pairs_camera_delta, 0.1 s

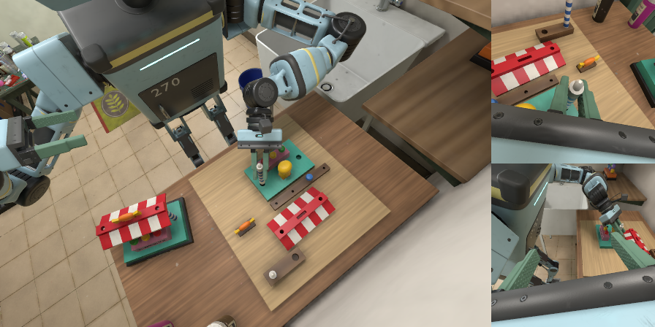R -351 -74 463, 80 -35 49, 60 53 -60, 110. L 39 31 603, 2 98 21, -99 -1 15, 15. Base. Camera 682, -13 -44 -89

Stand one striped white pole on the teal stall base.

R: position x=+0 y=+0 z=+0 | L: position x=+0 y=+3 z=+12 rotation rx=+0.1 ry=+0.0 rz=+0.1 grip=-5 | base forward=+0 left=+0 turn_left=+0.0
